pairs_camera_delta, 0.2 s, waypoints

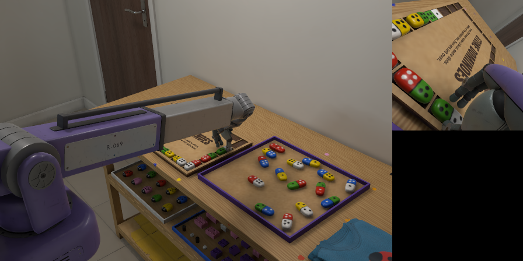R 98 53 1602, 16 82 55, -61 -36 71, 29, tips 16 25 122, 24 69 123, 7 68 123, -7 29 65, -17 31 56. Base. Camera 883, -6 -87 -49

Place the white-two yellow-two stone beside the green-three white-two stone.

position x=+7 y=-17 z=-25 rotation rx=-0.1 ry=+3.6 rz=+2.5 grip=+16 thumb thumb_x=-1 thumb_y=-9 thumb_z=+0 index index_x=+0 index_y=+10 index_z=+0 middle middle_x=+0 middle_y=+10 middle_z=+0 ring ring_x=-1 ring_y=+0 ring_z=+8 little little_x=+0 little_y=+0 little_z=+7
